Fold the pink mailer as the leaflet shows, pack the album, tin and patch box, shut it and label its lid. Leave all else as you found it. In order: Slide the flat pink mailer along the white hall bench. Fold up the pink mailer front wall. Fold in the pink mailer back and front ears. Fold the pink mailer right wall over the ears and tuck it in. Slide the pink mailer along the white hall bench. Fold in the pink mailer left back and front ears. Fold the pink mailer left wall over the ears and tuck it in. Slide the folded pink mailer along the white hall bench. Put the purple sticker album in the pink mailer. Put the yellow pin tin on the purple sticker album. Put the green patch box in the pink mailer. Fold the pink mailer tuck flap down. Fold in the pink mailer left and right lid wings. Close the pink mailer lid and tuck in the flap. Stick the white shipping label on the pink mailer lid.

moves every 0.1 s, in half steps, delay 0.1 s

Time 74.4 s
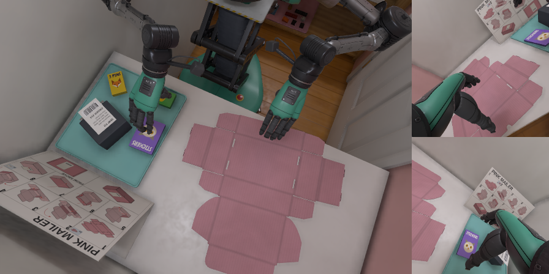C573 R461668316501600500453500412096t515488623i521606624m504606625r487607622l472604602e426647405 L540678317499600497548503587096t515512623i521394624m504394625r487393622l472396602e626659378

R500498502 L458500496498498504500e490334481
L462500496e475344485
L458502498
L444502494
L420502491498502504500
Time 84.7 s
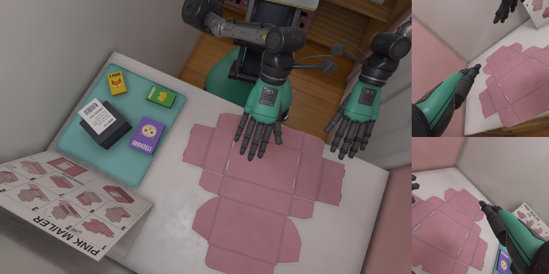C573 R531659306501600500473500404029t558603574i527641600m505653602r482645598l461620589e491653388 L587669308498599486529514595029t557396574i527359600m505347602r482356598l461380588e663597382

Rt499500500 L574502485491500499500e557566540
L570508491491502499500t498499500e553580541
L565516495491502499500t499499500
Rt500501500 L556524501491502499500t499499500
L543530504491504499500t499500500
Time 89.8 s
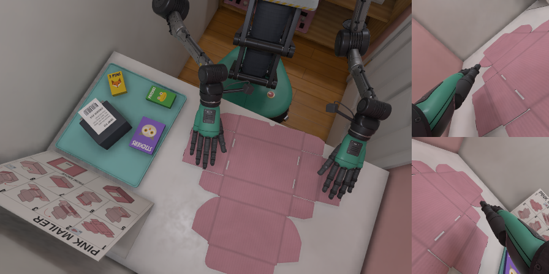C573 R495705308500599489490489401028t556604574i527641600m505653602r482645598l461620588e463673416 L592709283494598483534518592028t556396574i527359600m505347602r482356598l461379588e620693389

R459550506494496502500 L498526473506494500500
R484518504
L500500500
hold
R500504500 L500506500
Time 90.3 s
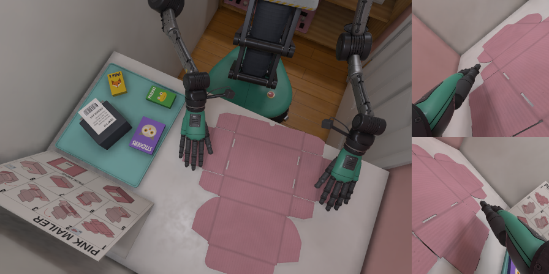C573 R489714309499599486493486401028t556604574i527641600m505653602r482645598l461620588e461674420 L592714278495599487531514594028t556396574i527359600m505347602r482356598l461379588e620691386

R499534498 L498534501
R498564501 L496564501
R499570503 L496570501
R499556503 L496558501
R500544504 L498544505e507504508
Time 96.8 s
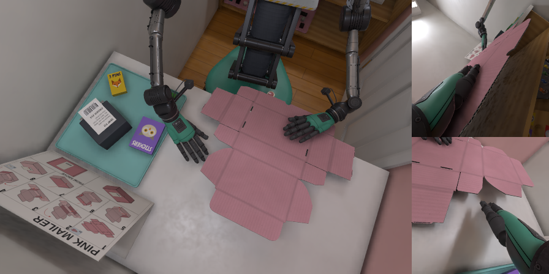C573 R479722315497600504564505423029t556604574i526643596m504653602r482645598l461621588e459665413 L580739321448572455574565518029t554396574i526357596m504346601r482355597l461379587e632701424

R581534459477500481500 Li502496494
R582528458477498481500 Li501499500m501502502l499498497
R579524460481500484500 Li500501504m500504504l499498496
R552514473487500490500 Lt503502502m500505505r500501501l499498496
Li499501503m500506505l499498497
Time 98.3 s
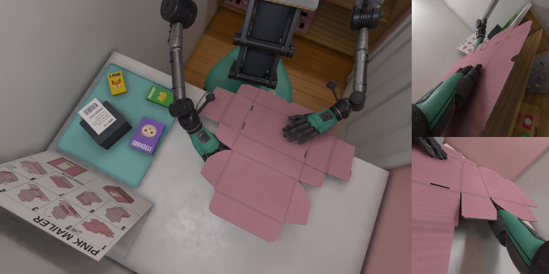C573 R501730303514598484562479425029t556604574i526643597m504653602r482645598l461621588e472674409 L582736324460588473583547531032t558397575i527356596m505346598r483354596l461378586e642697421

L506504509529498475500t498499499m499502503l499498496
Ri501501499 L506518509526498474500t499499499r500503503l499498496
L504520505518498480500i499502502m499503505r500504505l499499496
L503522503512500487500i499503504m499505507r500505506l499499495
Rt499500500 Lm499506509r499505506l499500497
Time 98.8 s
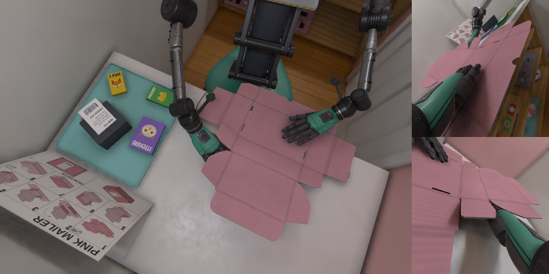C573 R501730304513598484562479425029t556604574i527643598m504653602r482645598l461621588e472674409 L584735326471594485587533537033t556396574i527354593m505342595r483351592l460376583e646695418

Ri500502498 Lm499508510r499506507l500500499
R499492498 Li499505507r499509511l500501503
R501460502503494503500i500502497e481482497 Li499506507m498509511r499509511l501501504
R502426506504484505500e474468493 L499520503m498510512r499510512
R509410507503474503500t500500499i500501499e480464487 Lm498510513r499509511
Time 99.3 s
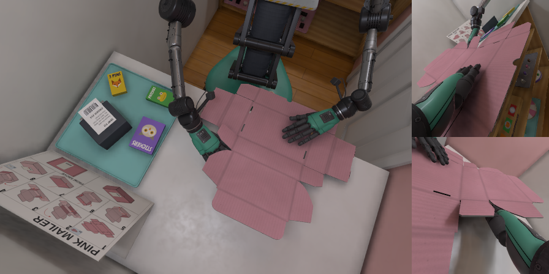C573 R501725304512598486565482426029t553604575i527643597m504653602r482645598l461621588e470673409 L584735325469594484586535537033t556396574i527354594m505342595r482351592l460376583e646695418

R520414507502468499500t501500499i500502497e490468480 Li499506507m498511513l500502502
R542426509501466497500 Li499507507m499512514r500512513
R565442513501466497500t504500498 Li500507508m499511513r500513514l500502502
R578458523503466497500t505501497i500502498 Lm500512514r501513514
R583472534509468494500i500502498 Li501508508m502513515l501501502
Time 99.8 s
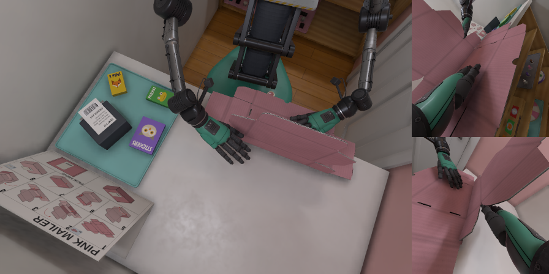C573 R511706309515599491585483449029t550603578i527643598m504653602r482645598l461621588e469665404 L584734325468593483585536537032t556396574i525356596m502343597r480352594l460378585e646695418

R568490541518474491500t508501495 Li501507507r503513514l501500501
R542514546528482489500t508499497i500501498 Lm501510510l500499499
R525528542533488487500t505499498 L501524502510500487500m501510510
R519532536536492488500t506499498 L499526503508500493500
R514534529537494490500i500502498 L499528503507502495500m501510510r501508507
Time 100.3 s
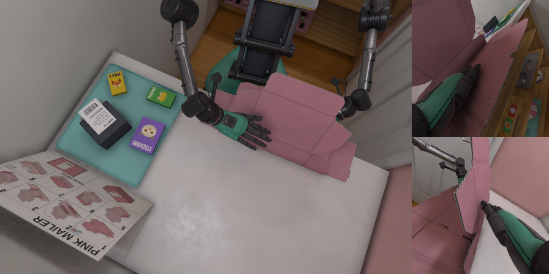C573 R523707319524596513590484459027t554606572i526643598m504653602r482645598l461621588e473666402 L584735325469594484586535537029t556396574i527357597m504347602r482357600l460377585e646695418

R513538527536496494500t505498500i500501498 L499528503509502494500m501510510
R512542525532496498500t505497501i500502498 L499524503508500493500m501510509r501507506
R512548525524498506500t502498502 L499524503506500493500
R511548522503500514500t498500503i500498502 L499524503505502496500r501506506
R507542519486500519500t495501502i500497504 L499524503505502496500
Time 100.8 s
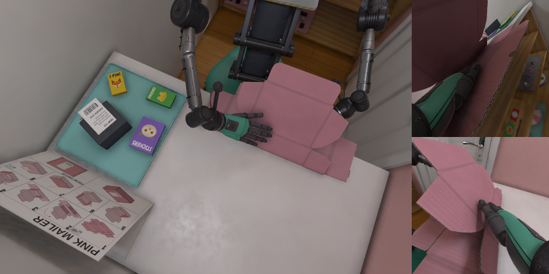C573 R527717328526589538591492458033t561603572i527647593m505656599r482645598l461621587e481666397 L583736325464591482584541536028t556396574i527358598m504348603r482358600l460377585e645696419

R505532513487500516500i499495506m499498503 Li499504505r501505505
R506524509i499494508m499497504 Lr501504505
R506520504504496511500i499491511m499495506 Li500503504m502509508r502504504
Ri499490512m499494507l499502497 Lm502509508
R503516503506494510500i499491511m499494508 Lr502504504
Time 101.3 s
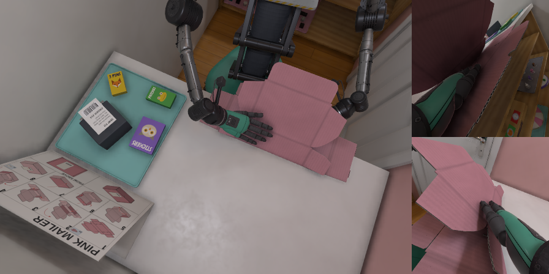C573 R527719329524593529590491457035t556604574i527649589m505658595r482645598l461621587e476671403 L583737325462591482583542536028t556396574i527357598m504348603r482357599l460377585e644696419

R497508499517494504500i499491511m499493509 L501518502508502488500i499504504m502508508r502503504
R493496492525494497500i499490512m499493509 L501518504509502486500i499502502
R488484487517494495500i499490512m499492510 L503516503510502483500i499503504r502503504
R485476484504496499500i499491510m499492510 L503514503512500480500i499504504m502510510r501505505
R484470483489498504500i499490510m500493508e484482498 L504512505512500480500i499505505m501510510
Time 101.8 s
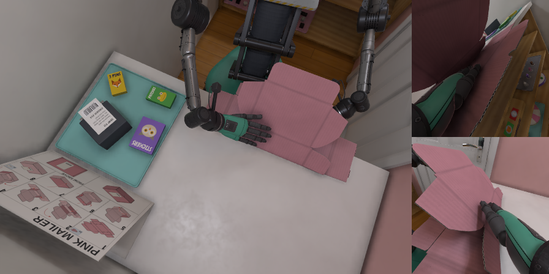C573 R526716327529588538590488458027t556604574i526642598m503651604r482645598l460621587e481666397 L583736325466593484585538537030t556396574i528356596m505346601r483355598l460377585e645696418

R487466479477502507500i500492508m501498503 L504514505512500480500i498506505m501510511
R488466477469504508500m501503496 L501516504510502483500i498505505r500504504
R489470472467504509500i501496503m501505495 L501520504m501510511
R486470465463504510500i501500500m500503496 Li498506506
R484472459464506512500i501507494m500500499 Li498506506
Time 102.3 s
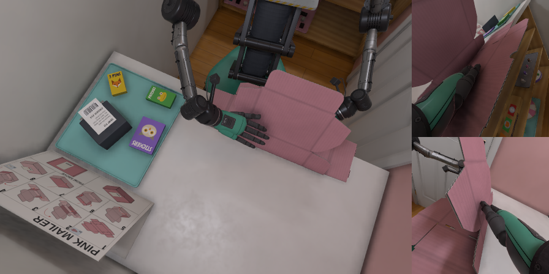C573 R522707319523597512590484459023t555604574i526633606m504652605r482645598l460621587e473666402 L584735325470594485586534537030t556396574i527356596m505346601r483355598l460377585e646695417

R480480454468512511500i501508493m500500499 Lr500504504
R476490451476514510500i500507492m500499500 Li498505505
R467502455485516506500m500505494 Lm501510510
R456506466493516505500i500503497
R431504495499508503500 Li499504505
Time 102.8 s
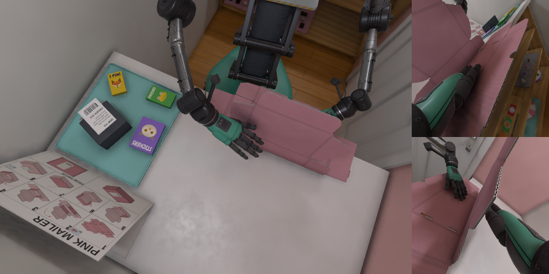C573 R515705309516598492586483452026t555604574i526642597m504649608r482645598l460621587e471665403 L584735326470594485586534537030t556396574i527357596m504346601r482356598l460377585e646695417

R409496521501498502500 Lm501511511r500503504
R402492535501492502500m500499500e451488533 Li498505506
R403490537501492502500 Li498506507m501512512r500503504
R405490538503492501500m500503496 Lr500503503
R407490537503492501500
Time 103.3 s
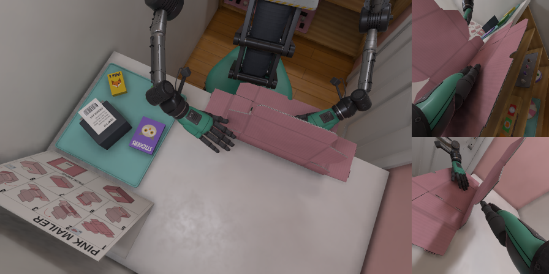C573 R492703315514599492588484454026t555604574i527644596m504647609r482645598l460621587e461663409 L584735326470594485586534537030t556396574i527356596m504346601r482355598l460377585e646695417

R418490542503492503500m500506493
R435488548503494503500 Lm501512512
R474482560504498505500
R508476572505500507500m500499500 Lm501513512
R531472582506502509500m500503496e454492574
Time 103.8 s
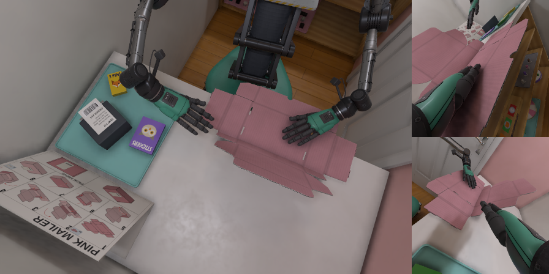C573 R477699329511599494590488458028t555604574i527644596m504650606r482645598l460621587e452662419 L584735326469594485586534537030t556396574i527356597m504346601r482355598l460377585e646695417

R541472585506502509500e459484575 Li499506507
R545472585507502508500
R543472580507504506500 Lm501513513
R526484550 Li499505505r501502502
R511496517 Li499505506
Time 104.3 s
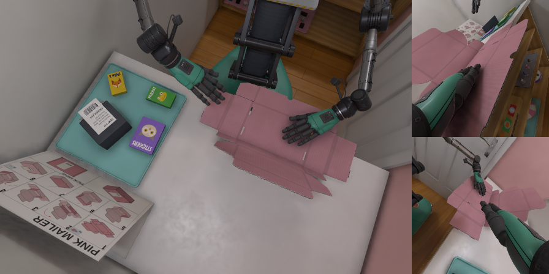C573 R486691351503600498590496456028t555604574i527644596m504650606r482645598l460622587e442658438 L584735326469594485586534537030t556396574i527356597m504346601r482356598l460377585e646695417

R503500497502500499500 Li499505505m502513513
Li499505505m502513513
Li499506507r500502502
Li499505505
Lm501513512
R498502494 Lr500502502
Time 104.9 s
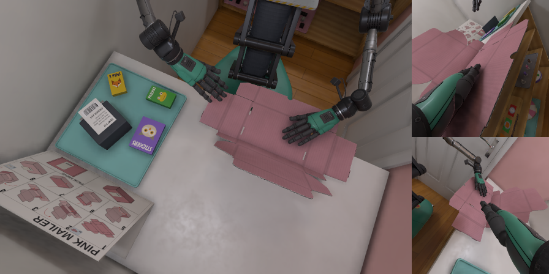C573 R487691352503600498590497456028t555604574i527644596m504650606r482645598l460622587e441657440 L584735325469594485586534537029t556396574i527357598m504347602r483356598l460377585e646695417

Li499505504
Li499505504r500502502
Li499504503r500502502
Li499503502
R500502496 Li499502501
Rt503498501i500498502m500503496l500501499 Li499501499m501512511
Rt519481512i499490511m501497502r501491508 Li499500498
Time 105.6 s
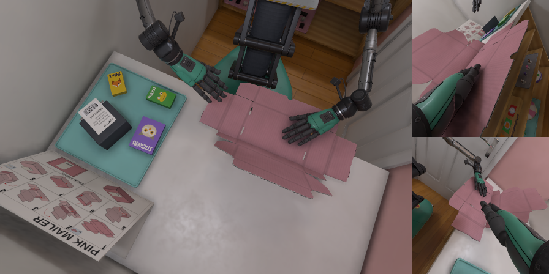C573 R487691352503600498590497456028t555604574i527644597m504650606r482645598l460622587e441657439 L584735325469594485586534537029t556396574i527357598m504347602r482356598l460377585e646695417

Rt522453530i498479519m501486510r503450523l502480514 Li499500498r500502503
Rt501424544i498470522m502471516r506408503l511439514 Li499502499r500502503
R499500498t457409541i498472518m501462514r507409464l517420485 L501520504508500488500i500499497r500502503
Rt445428522r505445451l514441461 Li500502502m501514514r500502503
Rt454457505m500485502r502485463l510476463
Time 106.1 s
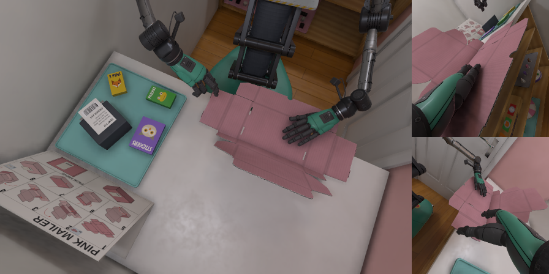C573 R487691352503600498590497456087t540508626i524609623m506611625r490541581l474541580e441657439 L584735326470594485586533538030t556396574i526356593m505345600r483354596l460377585e646695417

Rt478480497i500497501l505498483 Li500501504r500502502
Rt489492498r500500494l502500494 Lm501515515r500504504
Rl501501495 Lm501516516
Rl501500498 Li501502502r500503503
Rt499501500i500497501m500498500l500500498 Li501503503r500503503
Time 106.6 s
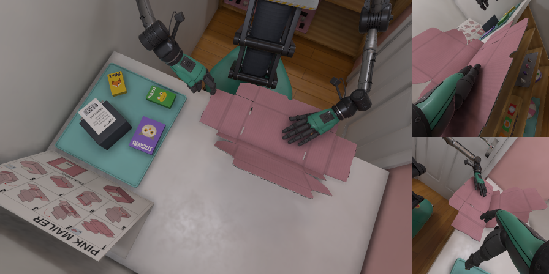C573 R487691352503600498590497456096t515488623i524606624m506606625r490540566l479539560e441657439 L584735326470594485586534538031t556396574i526355595m505345600r483355597l460377585e646695417

R527500481t500506501i500488501m500492500 L498508505508500493500i501503504m501516516
R565498459501498502500t500511501i500484501m500487500 L496490506505496496500
R592496446t500514501i500486500m500487500 L499480513504496499500m501515514r500502503
R600496443501498502500t500513500i500489500m500487500 L510476526502498499500i500500499m501515512r500499499
R599496445501498502500t500512500m500489500 L527480552502502499500i500499498r500498498
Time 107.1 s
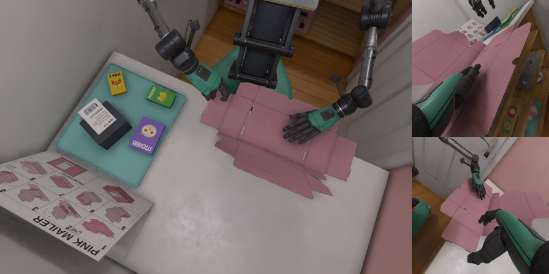C573 R500691343502600499590498457075t515501624i524589625m506593625r490540566l479539559e446661430 L583732327469594485585535540024t556396574i527358599m504355611r483357600l460377585e647695419

R598494448499496503500t500505500m500497500 L543490575503506497500m501506504
R597494446499496503500m501500500e556496424 L551498589503508497500
R597496446t500502500i500499500m500499500 L554500591503510497500m501498499
R597504446t501513499i499493500m500492499r500501498l500500499 L554500591503510497500m500496497e524466581
R597514451498500501500t500502500i500499500m500497500r500501500l501500500 L554500591503510497500m500494496e518464581
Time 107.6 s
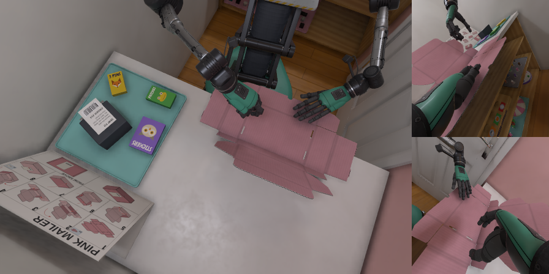C573 R526690329501600501591500459060t515509624i524583625m506586625r490540566l479539559e461662408 L595730347469594487587533535022t556396574i527357597m505361616r482355598l460377585e655689436

R596524455i500501500 L552500593503510497500m499491492
R595532458m500502501r500500501l500500501 L552500591503510497500m499491492
R589538460t500498500 L541518570m499493493
R580548464 L526544539502504499500m500494494
R552570475 L512562514
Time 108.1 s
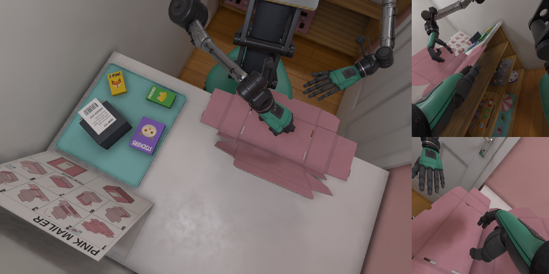C573 R552698317500600501591500459057t515511624i524583625m506583625r490540566l478539560e485662394 L608734368470595489590532529028t556396574i527357597m504349605r482355598l460377585e657679457

R523594488 L505568502m500498497
R502596499 L491552482
R496578501 L471524460
R498558501 L457502442
R500548500500500500500 L452492435
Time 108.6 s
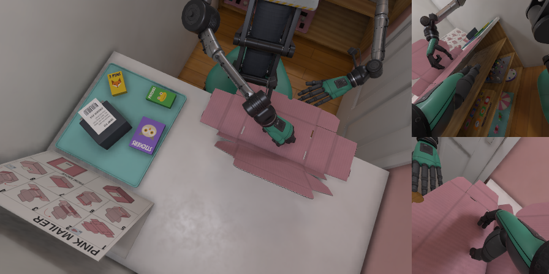C573 R555719316500600500591500459057t515511624i524583625m506583625r490540566l478539560e491668395 L604744362470595490590531529029t556396574i527357597m504347602r482355598l460377585e655685449

R498532501 L465492451
L484496476
R494532502
Ri500502501
Rt500502501i500503501m501503501
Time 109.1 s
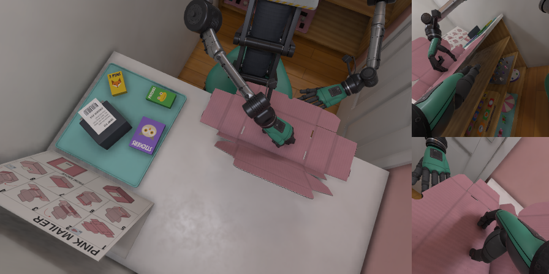C573 R556719315501600499591499459057t515509624i523581625m506581625r490540566l478539560e492668395 L599743356470595490590531529029t556396574i527357597m504347602r482355598l460377585e654688443

Rt500503501
L499484498
Ri500504500 L499462498
Rt500503500m500503501 L499448496499500503500
Ri500505500 L496444491498500505500
L492446480497500508500
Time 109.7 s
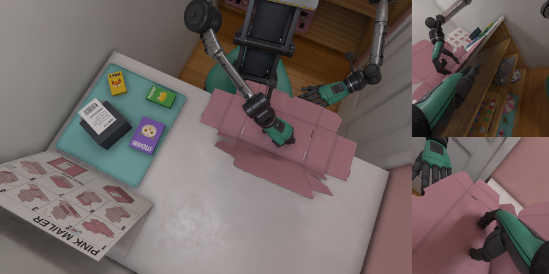C573 R556719315501600499591499459057t515510625i524581625m506582625r490540566l478539560e492668395 L599736356469595490590533529029t556396574i527357597m504347602r482355598l460378586e656686443

Rt500504500 L485450469497500508500
L481456458l499497497
Ri501505501m501503501 L481464452
Rm501503501 L478474446499500498500r498496496l498496495
L477482442500500496500r497496495l497496495
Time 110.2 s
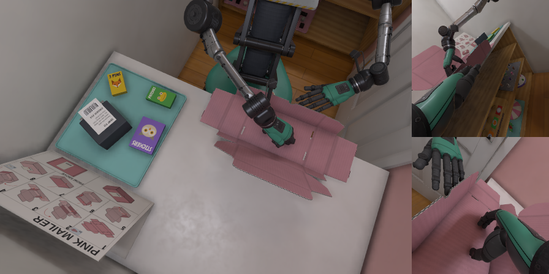C573 R556719315501600499591499459057t515510624i523582625m506583625r490540566l478539560e492668395 L596726349466593489589536529029t556396574i527357597m504347602r485359601l462380589e657688437

Ri501505500 L479498442501500493500r496496495l497497496
L481514443503498492500r495497496l498497495
L483528447503498492500r494497496l500500499
L484538455504498494500r494498498l501501501
L490534470502498495500
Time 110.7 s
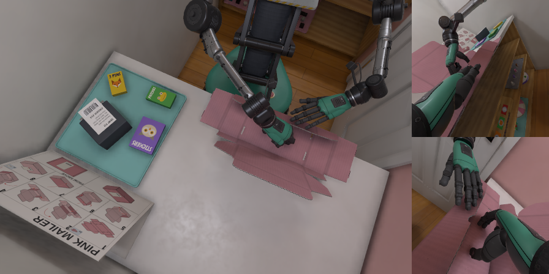C573 R555719315501600499591499459057t515511624i523583625m506584625r490540566l478539560e491668395 L590726336471595490591531528029t556396574i527357597m505347602r487353595l459376583e656690422

Ri502504500m501501501 Lm497501502r493501502l499502503
L500508500509496494500m496501502r492503504l498503504
Rt503503500 L508486520509496496500m495502503r492504505
Rt504503500 L516478539508496499500m495502503r491504505l498503504
Ri501502500m500501501 L524482555505498502500m498502502r492504503l499502503
